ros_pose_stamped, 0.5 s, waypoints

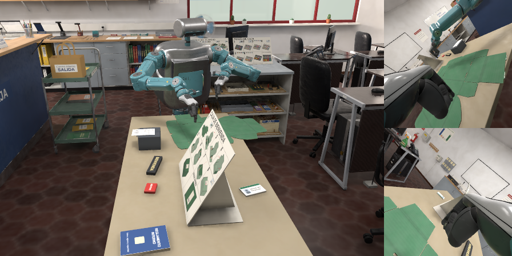R 742 -312 136, 35 -4 -93, 93 -8 36, 0, tips 21 44 80, 18 48 125, 6 44 75. L 444 28 121, 14 -19 -97, -61 75 -24, 0, tips 21 -44 81, 17 -47 124, 6 -44 75. Base. Camera 2019 -1055 715, -80 46 -39, 50 87 0
right_pose: {position: {x: 0.7425, y: -0.3121, z: 0.1355}, orientation: {x: 0.723, y: 0.666, z: 0.120, w: 0.136}}
right_gripper: {position: 0.0000}
right_thumb: {thumb_x: 0.0212, thumb_y: 0.0441, thumb_z: 0.0805}
right_index: {index_x: 0.0176, index_y: 0.0477, index_z: 0.1245}
right_middle: {middle_x: 0.0059, middle_y: 0.0437, middle_z: 0.0747}
left_pose: {position: {x: 0.4441, y: 0.0279, z: 0.1211}, orientation: {x: -0.331, y: 0.936, z: -0.114, w: 0.034}}
left_gripper: {position: 0.0000}
left_thumb: {thumb_x: 0.0215, thumb_y: -0.0441, thumb_z: 0.0808}
left_index: {index_x: 0.0173, index_y: -0.0470, index_z: 0.1243}
left_middle: {middle_x: 0.0061, middle_y: -0.0437, middle_z: 0.0747}
base: {forward: 0.0000, left: 0.0000, turn_left: 0.000}

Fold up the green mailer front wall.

right_pose: {position: {x: 0.7853, y: -0.3620, z: 0.0475}, orientation: {x: 0.723, y: 0.654, z: 0.149, w: 0.166}}
right_thumb: {thumb_x: 0.0213, thumb_y: 0.0446, thumb_z: 0.0804}
right_index: {index_x: 0.0176, index_y: 0.0477, index_z: 0.1247}
right_middle: {middle_x: 0.0060, middle_y: 0.0437, middle_z: 0.0755}
left_pose: {position: {x: 0.4239, y: -0.0596, z: 0.0471}, orientation: {x: -0.265, y: 0.954, z: -0.135, w: 0.037}}
left_thumb: {thumb_x: 0.0214, thumb_y: -0.0442, thumb_z: 0.0808}
left_index: {index_x: 0.0177, index_y: -0.0479, index_z: 0.1245}
left_middle: {middle_x: 0.0066, middle_y: -0.0433, middle_z: 0.0749}
base: {forward: -0.0002, left: -0.0003, turn_left: 0.000}
